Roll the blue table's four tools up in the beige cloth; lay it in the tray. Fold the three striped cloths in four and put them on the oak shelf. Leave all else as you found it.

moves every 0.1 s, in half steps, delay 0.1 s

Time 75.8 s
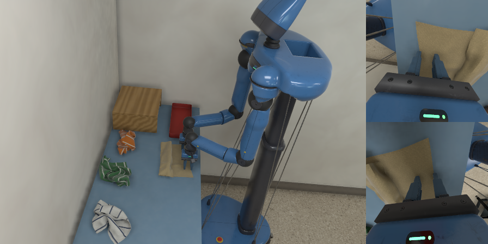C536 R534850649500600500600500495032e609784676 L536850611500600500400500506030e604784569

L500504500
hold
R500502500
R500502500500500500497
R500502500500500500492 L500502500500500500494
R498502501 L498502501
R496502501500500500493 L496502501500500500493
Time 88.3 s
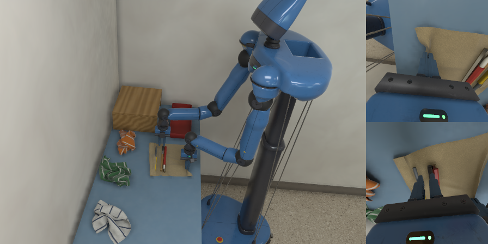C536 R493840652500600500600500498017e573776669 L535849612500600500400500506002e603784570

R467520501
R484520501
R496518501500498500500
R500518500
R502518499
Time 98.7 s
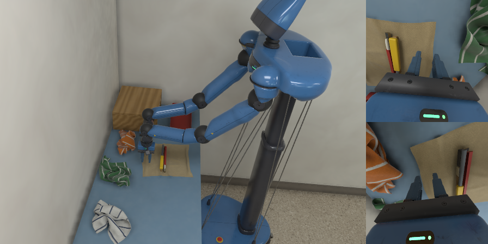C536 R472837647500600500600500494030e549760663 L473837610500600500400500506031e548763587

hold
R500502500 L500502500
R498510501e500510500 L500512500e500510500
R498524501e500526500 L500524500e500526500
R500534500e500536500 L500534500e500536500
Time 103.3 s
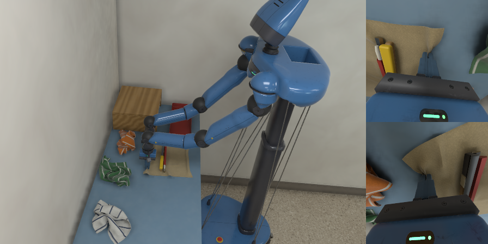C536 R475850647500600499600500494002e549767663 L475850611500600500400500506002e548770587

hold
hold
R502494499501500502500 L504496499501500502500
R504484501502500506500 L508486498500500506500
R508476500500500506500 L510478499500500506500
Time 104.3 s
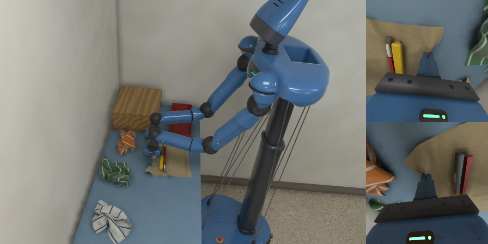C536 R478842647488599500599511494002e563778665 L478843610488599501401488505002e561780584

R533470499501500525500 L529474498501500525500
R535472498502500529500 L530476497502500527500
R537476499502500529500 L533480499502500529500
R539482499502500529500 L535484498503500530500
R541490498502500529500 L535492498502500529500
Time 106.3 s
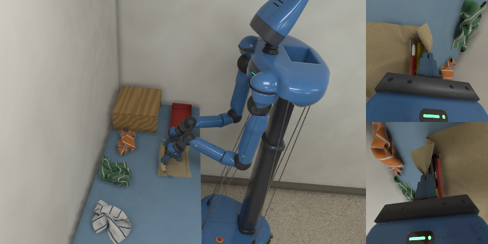C536 R499834646440580503580560496002e608792676 L496835609440580503420440504002e602792570

hold
R510504499500500506500 L510504499502500506500
R520510498501500510500 L516506499501500510500
R523512500501500512500 L518508499500500513500
R521512500501500512500 L518508499501500512500
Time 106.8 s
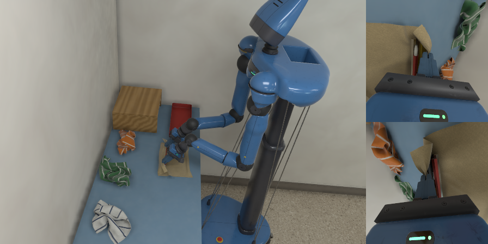C536 R502835645436577503577564496002e611792677 L498836609436577503423436504002e605792569

R518516499501500510500 L518512499501500510500
R515518500498500509500 L514512498501500510500
R513518500498500509500 L510514499500500508500
R510516499500500508500 L510514499500500508500
R508512500502500506500 L506508500
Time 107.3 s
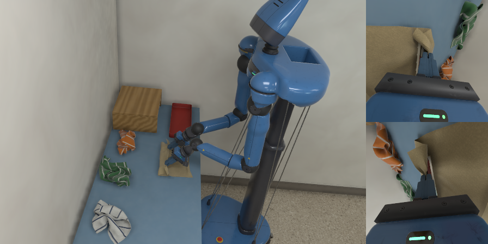C536 R506840645429571503571571496002e617791681 L502840609430571504429429503002e611791565

L502502499
hold
hold
hold
R500498500500500500510 L500500500500500500510
R500500500500500500508 L502500499500500500508
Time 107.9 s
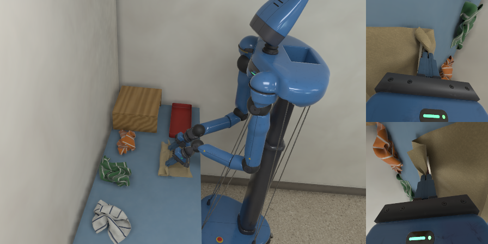C536 R507841645428569504569572496002e619791682 L503841609429570504430428503002e612791564

hold
hold
hold
hold
hold
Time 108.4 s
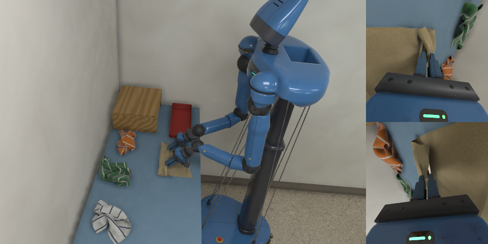C536 R507841645428569504569572496010e618791682 L503841609429570504430428503010e612791564

hold
hold
hold
hold
hold
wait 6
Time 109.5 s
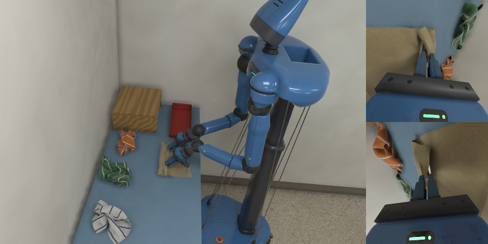C536 R507841645428569504569572496010e618791682 L503841609429570504430428503010e612791564

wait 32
R500500500500500500510 L500500500500500500510
R502500499
hold
hold
hold
hold
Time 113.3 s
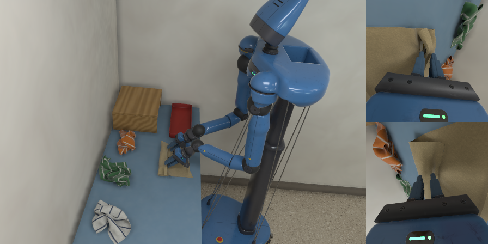C536 R507841645428569504569572496020e619791682 L503841609429570504430428503020e612791564

hold
hold
hold
R511500501499500498500 L510502499499500498500
R521502500500500494503 L521504500499500496503
R525502499500500494500 L525504499500500494500
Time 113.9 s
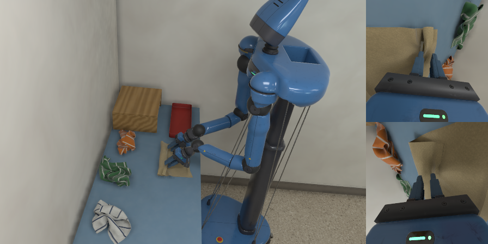C536 R508841645429570503570571496020e620791682 L504841609429571504429429504020e613791563

R523502500500500494504 L525502499500500494504
R520502498500500494500 L525502499500500494500
R520500498500500492500 L525502499500500492500
R524500503498500486500 L527500500498500486500
R525500507498500478503 L528498504498500478503
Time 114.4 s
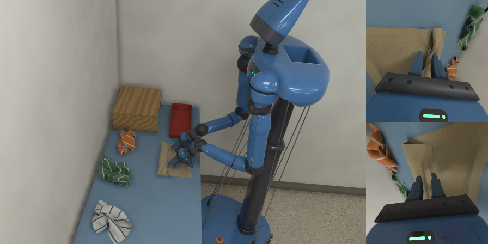C536 R515842645435576503575565496024e622791684 L512842609435576504424435504024e615791561

R527496513498500473500 L530496510498500473500
R526492517498500473500 L533494513500500471500
R526492517500500471500 L534490515500502471500
R526492517500500471503 L531490514498502473503
R525494514498500473500 L530494510498500473500
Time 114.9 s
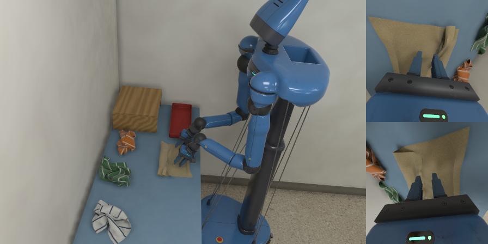C536 R522840649456590502590544495030e620791682 L520840612456590503411456505030e611791564

R524496510498500473500 L529498506498500473500
R524500503498500473500 L530500502498500473500
R523504500498500473500 L529504500498500471500
R523508500500500473500 L527508498498500471500
R521510500500500473500 L527510498498500473500
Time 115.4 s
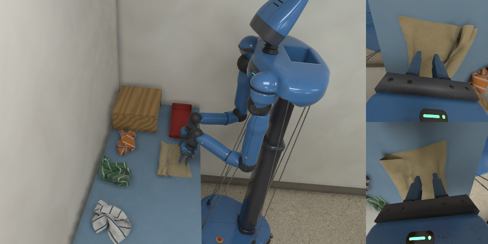C536 R528840651477597501597523495030e616792679 L528840613478597502403478506030e607792567

R521514500498500471500 L527514498498500473500
R518514499498500473500 L525514499498500473500
R512508499499500484500 L514508498499500484500
L506502498
hold
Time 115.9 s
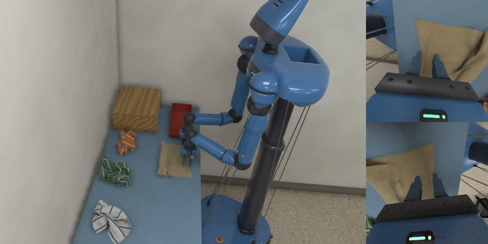C536 R533843650500600500600500495030e608792676 L534843612500600500400500506030e602792570

hold
R502510499 L502510499
R502520499 L504520499
R502522499 L504520501
R502518499 L502518501
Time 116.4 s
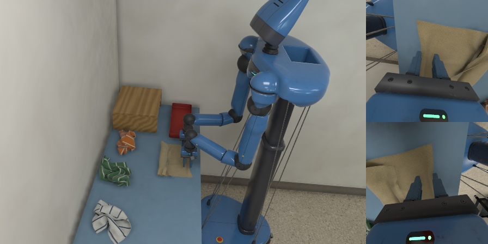C536 R534845650501600500600499495030e609792676 L535845612500600500400500506030e603792570

R502516501 L502516499
R500514500 L500514500
R500512500 L500512500
R500510500 L500512500
R500506500
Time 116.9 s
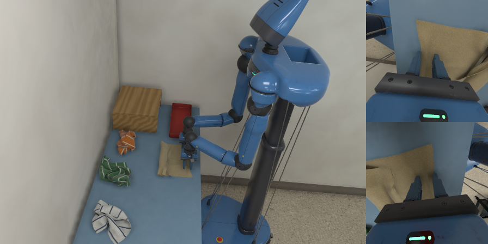C536 R534850650500600500600500495030e609792677 L535850612500600500400500506030e603792570

hold
hold
R498500501500500500494 L498502499500500500494
R496500501
R496500499500500500493 L496502501500500500493
R496500499 L496502501
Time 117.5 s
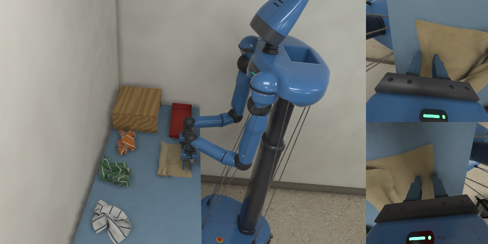C536 R533850650500600500600500495030e609792676 L535850612500600500400500506030e602792570

R496500499500500500493 L496502499500500500493
R496500501 L496502499
R496500501500500500493 L496502499500500500493
R494500500 L496502499
R494500500500500500496 L496502501500500500496
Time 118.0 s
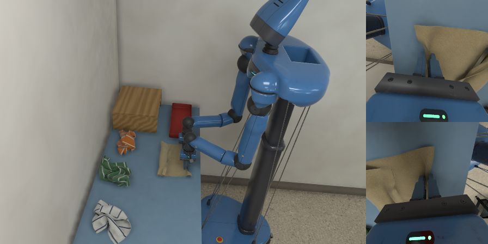C536 R532850650500600500600500495011e608792676 L534850612500600500400500506011e602792570

L494502502
R496500501500500500497 L496502499500500500497
R496500499 L496502499
hold
hold
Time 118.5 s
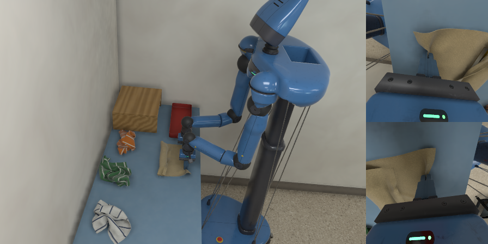C536 R531850650501600500600499495002e607792676 L533850612500600500400500506003e601792571

hold
R496492501 L498492499
R494480502 L494482500
R490472501 L488472501
R487470500 L485466500
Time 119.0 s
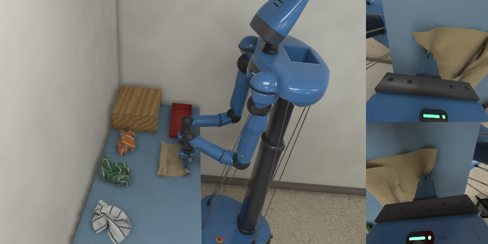C536 R530848651500600500600500495002e606792676 L532848612500600500400500506003e601792571

R482464501 L479458500
R475458501 L471452502
R470458503 L465448502
R463458502 L459448504
R459458502 L453452503499500498500
